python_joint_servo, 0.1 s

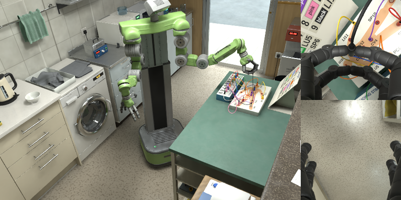R joints 26 -36 94 57 114 157 59, 396 -342 905, -2 3 -100, 87 48 0, 126, tips 18 -74 147, 18 74 147, -18 74 147, -18 -74 147. L joints 56 -1 75 56 51 -123 68, 417 635 1026, 39 33 -86, -13 -91 -41, 6, tips 18 12 130, 18 -10 131, -18 -6 130, -18 6 130. Torso joints 673. Base. Camera 1962 -517 2111, -80 17 -57, 27 96 -9
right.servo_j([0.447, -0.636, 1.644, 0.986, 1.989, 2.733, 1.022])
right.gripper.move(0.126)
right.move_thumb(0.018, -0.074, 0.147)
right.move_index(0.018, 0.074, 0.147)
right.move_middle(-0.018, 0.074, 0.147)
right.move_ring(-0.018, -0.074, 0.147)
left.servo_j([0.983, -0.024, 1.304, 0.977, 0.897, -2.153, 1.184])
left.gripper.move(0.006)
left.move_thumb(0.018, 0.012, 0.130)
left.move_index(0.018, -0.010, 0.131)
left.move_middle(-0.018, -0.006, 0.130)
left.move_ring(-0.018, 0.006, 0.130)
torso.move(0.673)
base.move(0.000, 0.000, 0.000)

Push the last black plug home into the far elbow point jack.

left.servo_j([1.001, -0.009, 1.281, 0.967, 0.871, -2.098, 1.222])
left.gripper.move(0.000)
left.move_thumb(0.018, 0.002, 0.124)
left.move_index(0.018, 0.006, 0.121)
left.move_middle(-0.018, 0.007, 0.121)
left.move_ring(-0.018, -0.007, 0.121)
